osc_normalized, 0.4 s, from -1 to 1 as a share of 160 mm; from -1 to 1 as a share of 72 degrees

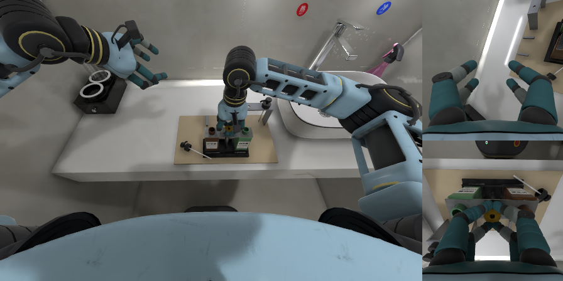R 403 -66 160, 0 -1 -100, -2 100 -1, 0, tips 20 -6 130, 19 7 130, -19 2 131, -19 -3 130. L 502 154 327, 62 -44 -65, -78 -31 -54, 51, tips 19 34 131, 19 -34 131, -19 -34 131, -19 34 131. Camera 122 0 564, 50 -1 -87, -2 -100 0

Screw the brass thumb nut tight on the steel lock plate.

[0.000, 0.001, 0.000, 0.000, 0.000, 0.000, 0.58, -0.001, -0.151, 0.035, 0.000, 0.183, 0.054, 0.000, 0.211, 0.060, 0.000, -0.193, 0.049, 0.000, 0.001, 0.000, 0.000, 0.000, 0.000, 0.08, 0.000, 0.000, 0.000, 0.000, 0.000, 0.000, 0.000, 0.000, 0.000, 0.000, 0.000, 0.000]
